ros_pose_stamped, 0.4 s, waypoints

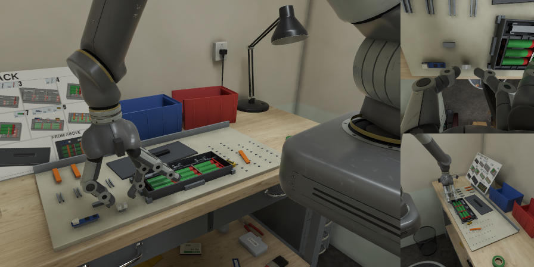R 456 296 60, -1 -5 -100, -13 -99 5, 28, tips 0 -27 176, 30 123 159, 0 25 178, -30 124 158. Base. Camera -79 515 436, 71 -59 -39, -64 -77 1
pose: {position: {x: 0.4564, y: 0.2960, z: 0.0600}, orientation: {x: 0.997, y: -0.065, z: -0.004, w: 0.027}}
gripper: {position: 0.0277}
thumb: {thumb_x: 0.0000, thumb_y: -0.0265, thumb_z: 0.1757}
index: {index_x: 0.0303, index_y: 0.1227, index_z: 0.1589}
middle: {middle_x: 0.0000, middle_y: 0.0245, middle_z: 0.1780}
ring: {ring_x: -0.0303, ring_y: 0.1239, ring_z: 0.1578}
base: {forward: 0.0000, left: 0.0000, turn_left: 0.000}

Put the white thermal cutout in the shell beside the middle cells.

pose: {position: {x: 0.4559, y: 0.2951, z: 0.0448}, orientation: {x: 0.998, y: -0.060, z: 0.000, w: 0.029}}
gripper: {position: 0.0283}
thumb: {thumb_x: 0.0000, thumb_y: -0.0266, thumb_z: 0.1761}
index: {index_x: 0.0303, index_y: 0.1254, index_z: 0.1562}
middle: {middle_x: 0.0000, middle_y: 0.0249, middle_z: 0.1782}
ring: {ring_x: -0.0303, ring_y: 0.1249, ring_z: 0.1571}
base: {forward: 0.0002, left: 0.0000, turn_left: 0.000}
